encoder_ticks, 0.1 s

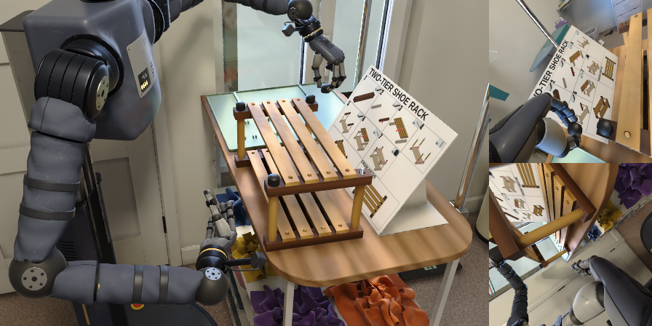R joints -14 32 -14 99 119 -79 55, 290 -99 128, -30 77 56, 24 63 -74, 96, tips 15 -12 123, 21 106 124, 4 106 125, -13 107 122, -28 104 102. L joints 90 77 -97 105 86 -46 4, 531 359 220, 0 0 -100, -91 42 0, 19, tips 16 -28 124, 24 -62 126, 6 -63 125, -10 -43 56, -22 -42 51. Torso joints 817. Base. Camera 461 -967 806, -11 83 -55, 99 12 -1
1891,2407,1891,3173,3408,1150,2672,96,15,-12,123,21,106,124,4,106,125,-13,107,122,-28,104,102,3069,2927,944,3243,3022,1522,2096,19,16,-28,124,24,-62,126,6,-63,125,-10,-43,56,-22,-42,51,817,0,0,2048

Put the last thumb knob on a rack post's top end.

1891,2407,1891,3172,3408,1150,2672,96,15,-12,123,21,106,124,4,106,125,-13,107,122,-28,104,102,3100,2875,967,3306,2894,1441,2350,5,18,-45,119,23,-53,123,6,-57,122,-10,-43,56,-21,-42,51,817,0,0,2048
